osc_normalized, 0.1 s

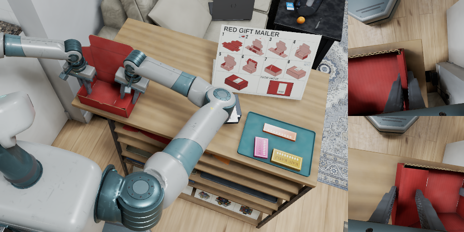R 589 -18 925, 2 21 -98, 13 97 22, 44. L 618 191 879, 0 0 -100, 13 99 0, 9. Base. Camera -106 -340 2003, 51 9 -85, 21 -98 3

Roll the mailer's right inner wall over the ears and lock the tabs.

[0.000, 0.003, -0.058, -0.053, 0.008, 0.002, 0.35, -0.001, 0.003, -0.002, 0.004, -0.001, 0.000, 0.94, 0.000, 0.000, 0.000]
